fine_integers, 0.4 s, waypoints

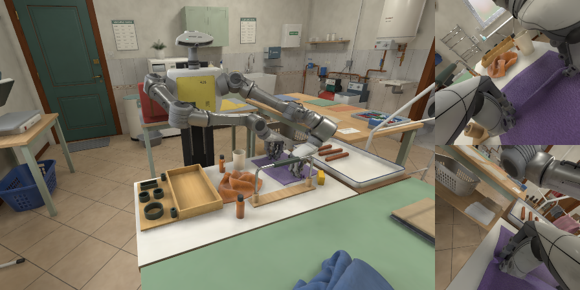R 448 345 819, 0 3 -100, -17 98 3, 3, tips 16 34 135, 25 53 135, 7 53 136, -11 52 132. L 624 376 817, 1 -3 -100, -17 98 -3, 1, tips 16 -34 133, 25 -50 134, 6 -53 134, -11 -51 132. Base. Camera 1399 -106 1344, -90 15 -41, 18 98 -3
44834,34511,81857,2730,-31292,-541,274,1583,3449,13503,2520,5339,13543,667,5348,13573,-1110,5203,13164,62436,37573,81707,-2731,31199,-497,97,1595,-3421,13320,2485,-5026,13440,636,-5251,13435,-1104,-5147,13159,0,0,0

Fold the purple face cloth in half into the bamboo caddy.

44846,34415,81441,2726,-31265,-543,0,2202,7965,11300,1901,3200,12431,573,4143,12865,-1110,5179,13158,62439,37546,81398,-2728,31237,-578,0,2115,-7338,11560,1868,-3035,12338,552,-4084,12872,-1105,-5211,13156,5,12,3
